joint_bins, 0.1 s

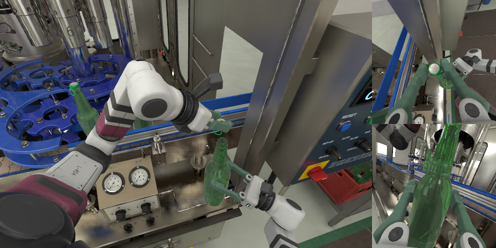R joints 35 -9 23 -76 81 -127, 461 107 1084, 2 98 19, 100 -2 0, 74. L joints 37 38 124 -124 94 14, 477 138 1266, 66 -43 -61, -52 -85 4, 28. Torso joints 933. Head 29 43. Camera 125 40 1591, 64 35 -68, 48 -88 0

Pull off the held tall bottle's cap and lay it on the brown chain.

128 128 129 128 128 128 164 130 129 116 123 128 131 60 128 128 128
